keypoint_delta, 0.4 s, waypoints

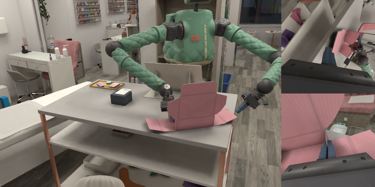R 163 618 1157, 14 54 -83, -99 0 -17, 3. L 561 627 1255, -73 67 -12, -66 -74 -11, 0. Base. Camera 671, -2 36 93, 100 4 0

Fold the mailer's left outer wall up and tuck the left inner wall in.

R501515495503494497494494496 L500501499497497500503503501 B500500500
